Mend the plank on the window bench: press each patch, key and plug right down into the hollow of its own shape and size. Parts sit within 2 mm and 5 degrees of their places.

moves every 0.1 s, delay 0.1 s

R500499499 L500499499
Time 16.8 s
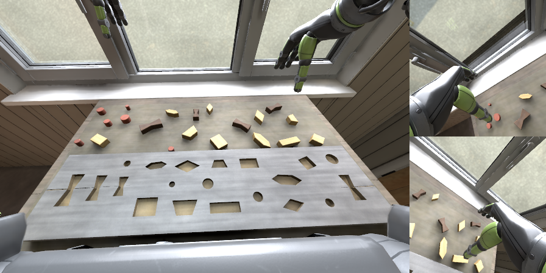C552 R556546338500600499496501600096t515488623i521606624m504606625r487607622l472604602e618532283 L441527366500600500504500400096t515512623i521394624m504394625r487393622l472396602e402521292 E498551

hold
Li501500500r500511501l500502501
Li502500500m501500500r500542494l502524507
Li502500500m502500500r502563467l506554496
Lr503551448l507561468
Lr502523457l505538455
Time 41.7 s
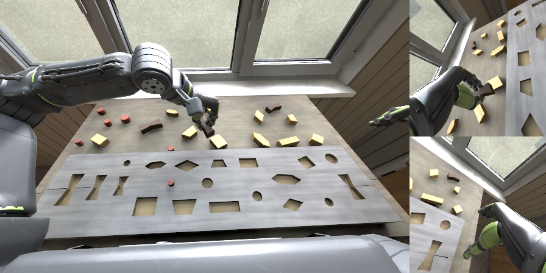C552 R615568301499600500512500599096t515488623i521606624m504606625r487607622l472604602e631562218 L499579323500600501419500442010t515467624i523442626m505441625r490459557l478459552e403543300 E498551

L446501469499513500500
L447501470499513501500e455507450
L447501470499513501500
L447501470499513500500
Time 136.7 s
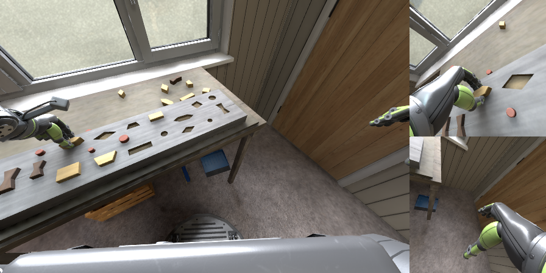C552 R616568301499600500512500599096t515488623i521606624m504606625r487607622l472604602e631563219 L391590317498600502559502419015t514470624i523440625m506440625r490457556l478459551e366552231 E498551

hold
L500506501
L500501501
L500498501
L500496501
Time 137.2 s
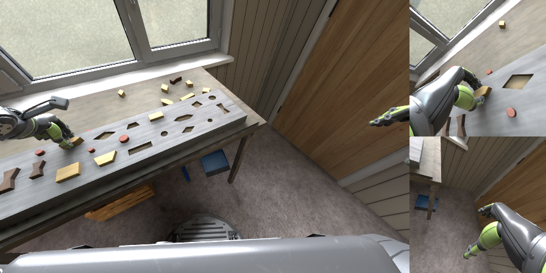C552 R616568301500600500512500599096t515488623i521606624m504606625r487607622l472604602e632563219 L392590317499600501559501419015t514471624i523440625m506440625r490457556l478459551e367552231 E498551

L500495501
L500495501
hold
hold
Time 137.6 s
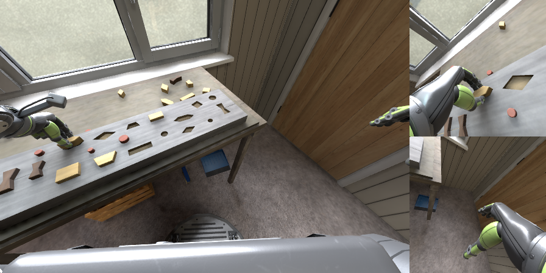C552 R616568301500600500512500599096t515488623i521606624m504606625r487607622l472604602e632563218 L392588317499600501559501419016t514470624i523440625m506440625r490457556l478459551e367552231 E498551

hold
L499499501502500500500
L499499500503499500500
L500503500502499500500
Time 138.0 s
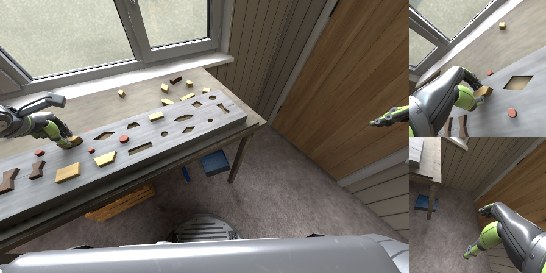C552 R616568301500600500512500599096t515488623i521606624m504606625r487607622l472604602e632563218 L392588317499600502559502419016t514470624i523440625m506440625r490457556l478459551e367552230 E498551

L500506501
L500507501
L499507501
L499510501
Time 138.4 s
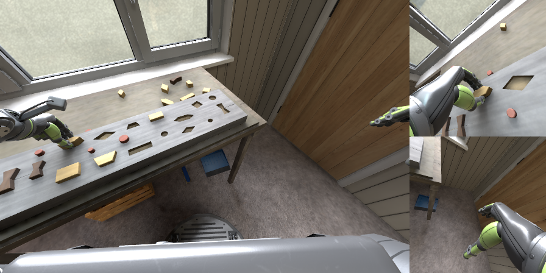C552 R616568301500600500512500599096t515488623i521606624m504606625r487607622l472604602e631563218 L392589317499600504559504420015t514471624i523440625m506440625r490457556l478459551e367552229 E498551

L499513501
L499513501
hold
hold
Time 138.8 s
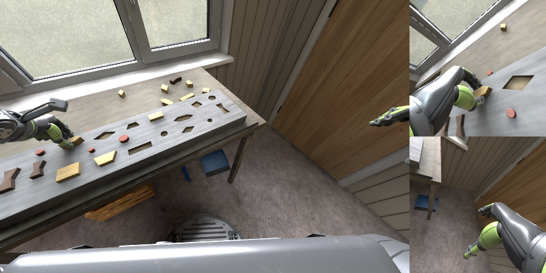C552 R616568301499600500512500599096t515488623i521606624m504606625r487607622l472604602e631563219 L391590318498600505559505420015t514471624i523441625m506440625r490457556l478459551e366552230 E498551

L499507501
L499503500
L499500500
L499497500
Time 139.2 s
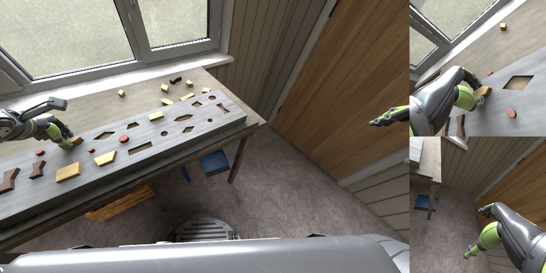C552 R616568301500600500512500599096t515488623i521606624m504606625r487607622l472604602e632563219 L391589317499600504559504420015t514471624i523441625m506440625r490457556l478459551e367552230 E498551

L500496501
L500496501
hold
hold
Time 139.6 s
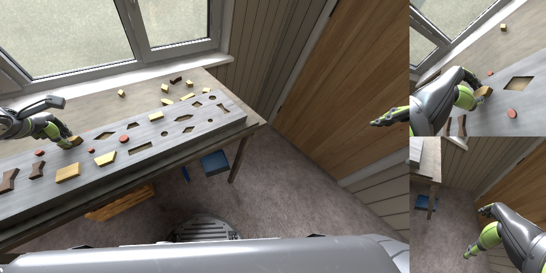C552 R616568301500600500512500599096t515488623i521606624m504606625r487607622l472604602e632563218 L392588317499600504559504420016t514471624i523440625m506440625r490457556l478459551e367552230 E498551

hold
L499499501500499500500
hold
L500501500501499500500
L500504500
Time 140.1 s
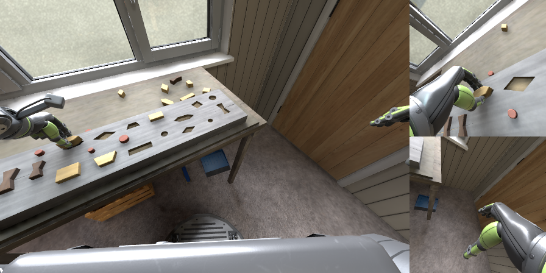C552 R616568301500600500512500599096t515488623i521606624m504606625r487607622l472604602e632563218 L391588317499600504560504420016t514471624i523440625m506440625r490457556l478459551e367552230 E498551

L500504501
L500503501499499500500
L500501501499496500500
L499500501500494500500
